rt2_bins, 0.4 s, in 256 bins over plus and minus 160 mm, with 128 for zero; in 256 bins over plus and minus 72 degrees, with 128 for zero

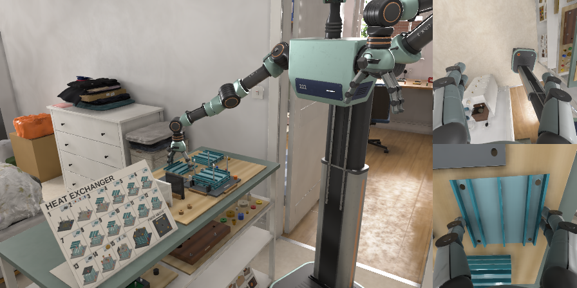R 426 -643 29, 0 0 -100, 33 -94 0, 126, tips 0 -77 144, 12 67 146, -12 67 146. L 366 369 535, 0 0 -100, 0 -100 0, 126, tips 0 75 145, 12 -74 147, -12 -74 147. Base. Camera 1257 876 759, -55 -77 -33, -81 59 -3

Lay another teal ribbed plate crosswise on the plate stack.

0 128 130 155 128 128 128 28 128 128 128 128 128 128 128 128 128 128 128 128 128 128 128 0 128 128 128 128 128 128 128 128 128 128 128 128
